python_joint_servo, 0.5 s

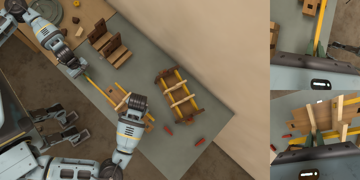R joints 96 48 -67 89 80 -101 29, 541 -313 143, -1 0 -100, -18 98 0, 12. L joints 107 31 -100 115 -101 51 6, 424 -3 93, 9 -50 -86, -98 -18 0, 12. Torso joints 453. Base. Camera 453 -418 1137, 14 19 -97, 81 -59 0
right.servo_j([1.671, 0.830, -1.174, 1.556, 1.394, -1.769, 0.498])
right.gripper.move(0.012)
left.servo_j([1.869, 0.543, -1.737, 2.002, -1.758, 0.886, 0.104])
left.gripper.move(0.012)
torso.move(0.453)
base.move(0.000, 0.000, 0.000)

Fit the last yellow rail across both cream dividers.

right.servo_j([1.671, 0.830, -1.173, 1.557, 1.395, -1.769, 0.498])
right.gripper.move(0.000)
left.servo_j([1.854, 0.399, -1.714, 1.891, -1.769, 0.901, 0.144])
left.gripper.move(0.000)
